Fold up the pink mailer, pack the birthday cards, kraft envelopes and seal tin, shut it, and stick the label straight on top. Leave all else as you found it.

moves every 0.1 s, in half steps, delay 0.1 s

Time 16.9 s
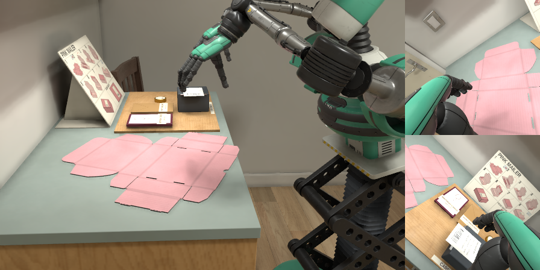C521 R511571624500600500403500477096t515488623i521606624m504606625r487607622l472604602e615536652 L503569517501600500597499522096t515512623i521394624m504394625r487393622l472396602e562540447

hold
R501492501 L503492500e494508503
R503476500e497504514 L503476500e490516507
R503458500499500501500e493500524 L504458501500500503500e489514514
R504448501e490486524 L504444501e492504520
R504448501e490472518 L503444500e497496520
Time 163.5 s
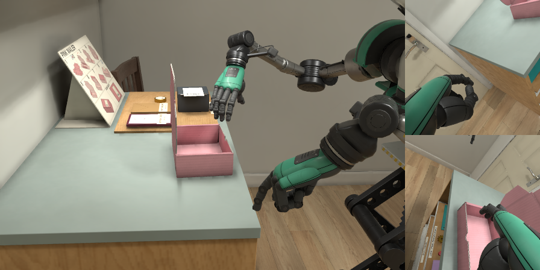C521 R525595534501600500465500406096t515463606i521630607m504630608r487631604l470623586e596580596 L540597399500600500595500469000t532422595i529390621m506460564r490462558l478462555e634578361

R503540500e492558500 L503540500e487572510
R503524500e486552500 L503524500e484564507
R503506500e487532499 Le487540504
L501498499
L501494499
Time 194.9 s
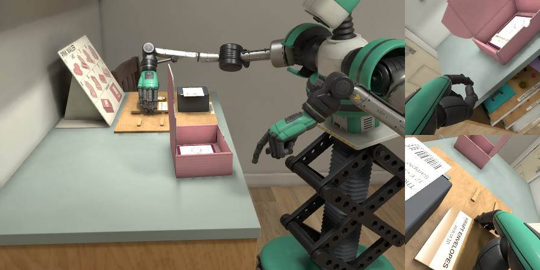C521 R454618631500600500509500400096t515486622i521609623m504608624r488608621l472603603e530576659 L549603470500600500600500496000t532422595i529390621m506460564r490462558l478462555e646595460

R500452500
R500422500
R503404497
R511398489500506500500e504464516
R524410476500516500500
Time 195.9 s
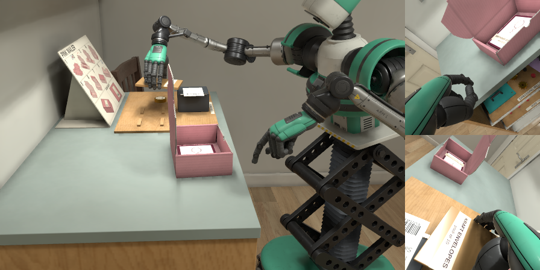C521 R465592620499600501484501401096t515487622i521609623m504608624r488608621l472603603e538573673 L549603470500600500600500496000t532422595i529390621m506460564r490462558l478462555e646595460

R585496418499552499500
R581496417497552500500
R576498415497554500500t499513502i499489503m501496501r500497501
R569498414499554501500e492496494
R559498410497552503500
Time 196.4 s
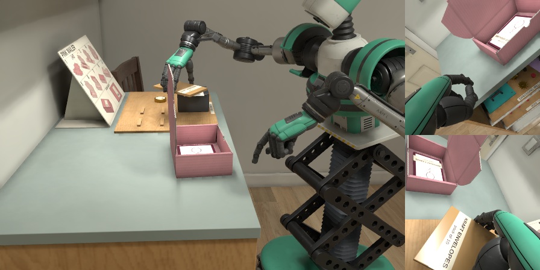C521 R486591600499600500442500419096t515487622i521609623m504608624r488608621l472603603e547573683 L549603470500600500600500496000t532422595i529390621m506460564r490462558l478462555e646595460

R550498405496552504500
R540500401494552506500t498510502i499487504m500494501r500495501
R530500397494552508500
R523500393496552510500
R518502388497548511500t497511502r500497501
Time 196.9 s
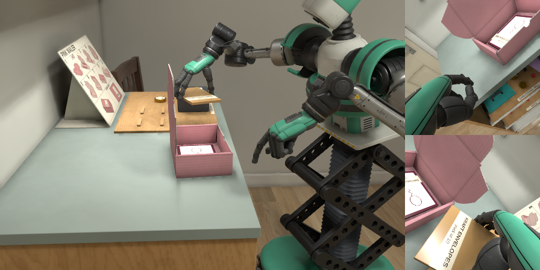C521 R498591575494600498412494453096t515487622i521609623m504608624r488608621l472603603e534575667 L549603470500600500600500496000t532422595i529390621m506460564r490462558l478462555e646595460

R517506387497540511500e455498361
R513508388496530510500t498512502i500489503m501496500r500498501e470494371
R509510395497518508500e483494384
R506514401499510507500e494498395
R501514402499504507500r500495501e501496405
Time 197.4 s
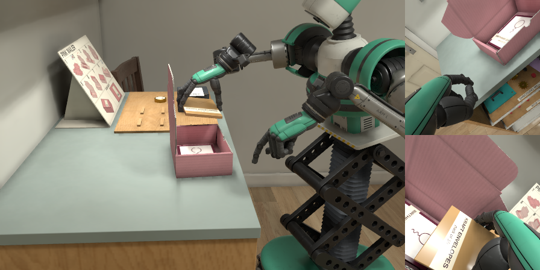C521 R501593547485599497402485484096t514487622i521609623m505608624r487609621l472603603e524576634 L549604470500600500600500496000t532422595i529390621m506460564r490462558l478462555e646595460

R500514401499502507500e509494409
R501516402499500507500e513496411
R501512422e514496432
R500506460497498503500
R500500492
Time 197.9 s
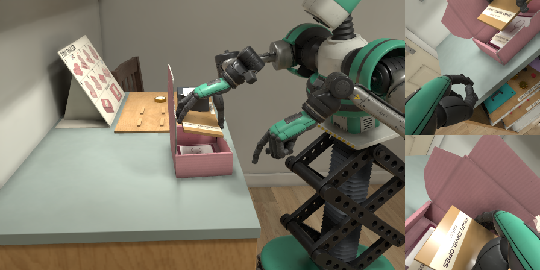C521 R501596524480598498403480486096t515487622i521609623m505609623r487608620l472603603e526574611 L549604470500600500600500496000t532422595i529390621m506460564r490462558l478462555e646595460

hold
hold
hold
R493524493501500501500t498509501r500496501
R487548490
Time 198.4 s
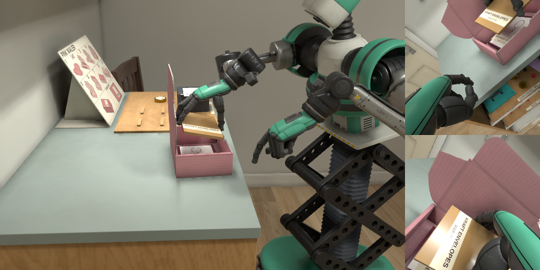C521 R501597521479598496403479486096t514487622i521609623m505609623r487608620l472603603e526575610 L549604470500600500600500496000t532422595i529390621m506460564r490462558l478462555e646595460

R490562493500500494500
R494558497500500486500
R497552500501500482500
R497546500503500480500
R499544499503500483500e503510497
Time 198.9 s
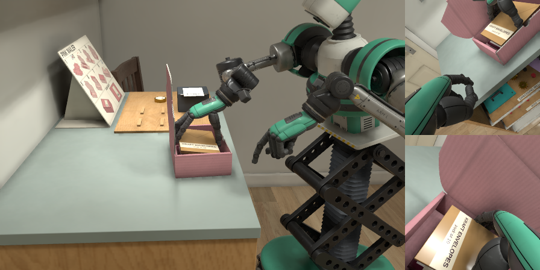C521 R500610520487599498402487486096t515488622i521609623m505609623r487608620l472603603e528581610 L549603470500600500600500496000t532422595i529390621m506460564r490462558l478462555e646595460

R497540500503500483500t498507501i500491503m500496501r501497501
R496524501t499502500i500497501m500499500r500499500
R497508500500500494500t500499500i500501500m500501500r500501500
Rt500499500i500501499m500501499r500501499l500501499
Rt500500501i500501499m500502499r500502499l500502499
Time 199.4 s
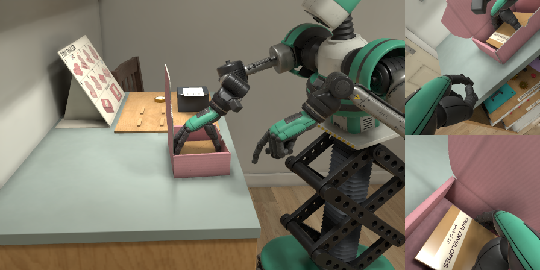C521 R499618520498600500401498486096t515485622i521610622m505609623r488609620l472603603e528583609 L549603470500600500600500496000t532422595i529390621m506460564r490462558l478462555e646595460

Rt500499500i500502498m500503498r500503498l500503498
Rt500495498i500505496m500507495r500506496l500505496
Rt500489495i500506496m500510494r500506496
Rt500489494i500503498m499512493r500503498l500504497
Rt501490494i500499501m499513494r500500501
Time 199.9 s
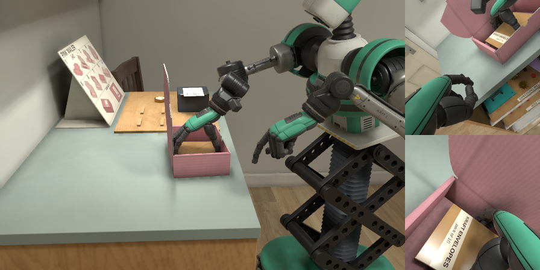C521 R499618520499600500401499486096t515486622i521616618m505610621r488616616l472605602e528583609 L549603470500600500600500496000t532422595i529390621m506460564r490462558l478462555e646595460

Rt501495497m499509497r500499501l499505497
R499496501t501491496i500498502m499507498r500496503l499504497
Rt501494498i500499500m500504499
Rt501500500i500496501m500501500
Rt500507502i500494502m500501500
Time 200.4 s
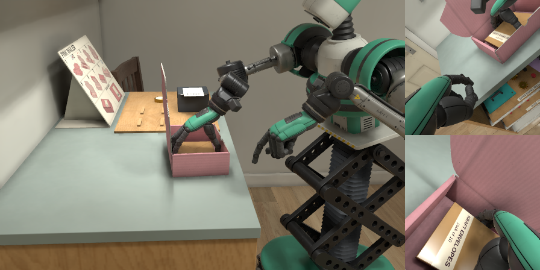C521 R499618520499600500401499486096t514487621i521615619m504612620r488614618l472608600e528583609 L549603470500600500600500496000t532422595i529390621m506460564r490462558l478462555e646595460

Rm500501500
Rt500510502i500493503m500497501r500497502l499500500
Rm500496502r500496502
R500494500t500507502l499500500
R500486500t500504501i500495502m500497501r500496501
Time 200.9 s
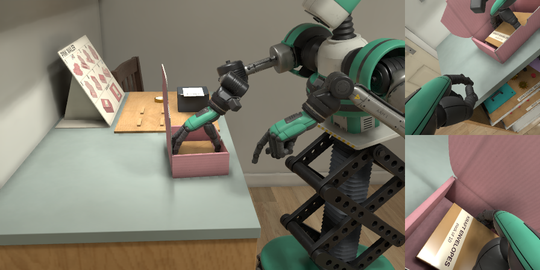C521 R499618520499600500401499486096t515489622i521611620m504612621r488612620l472605602e528583609 L549603470500600500600500496000t532422595i529390621m506460564r490462558l478462555e646595460

R500476500500500503500t499503500i500497501m500499500r500497501
R499470499499500504500t499501500i500499501m500501500r500499500
R499460499499500513500t499499500i500500501m500502500
R501448501497500525500t499498499i500499500m500501500
R506436503496500533500t499498499i500499500r500499500l500502499
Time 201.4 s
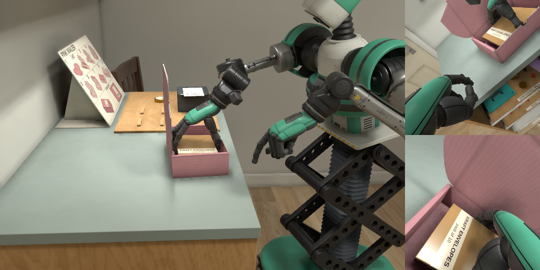C521 R499612520495600499401494486096t515487621i521612621m504612622r488611620l472604602e528580609 L549604470500600500600500496000t532422595i529390621m506460564r490462558l478462555e646595460

R513428504494500534500t499498499r501500500
R516428524497500525500t500504501i500499500r500501500e489470520
R517438557499500510500t501509503i500495502m500498501r500498501e484474547
R511454591501500496500t501514504i500493503m500496501r500497501e483486576
R504470615501500487500t501495499i500502499m500499501r500497501l500497502e487500598
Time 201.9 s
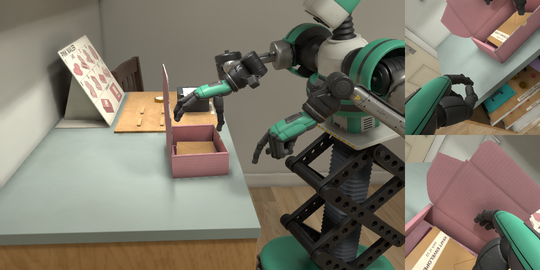C521 R501595525472596496405472486096t514489622i521609621m504612622r488611620l472606601e525574614 L549604470500600500600500496000t532422595i529390621m506460564r490462558l478462555e646595460

R497482627503498483500t500496500i500500501m500495503r500493501l500493504e494506613
R491488630504494482500t500501501i500494503m500490503r500489501l500491505e504506623
R489490630506488483500t500507502m500489502r500489501l501491504e517504630
R483492630506482483500t500507501i500491502m500490500r500488500l501490504e531500636
R480494630504478482500t500507500i500490500m499488500r500490500l500498501e544496637
